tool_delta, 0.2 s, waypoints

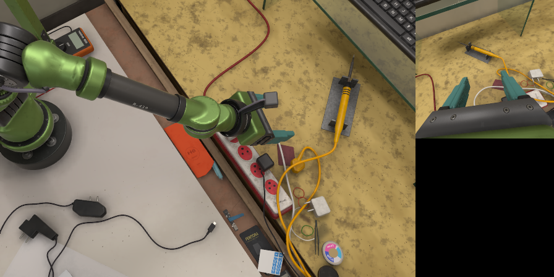R 144 798 355, 71 65 27, 36 0 -93, 71. Camera 941, 0 93 36, 100 0 0

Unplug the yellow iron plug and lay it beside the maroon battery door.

done
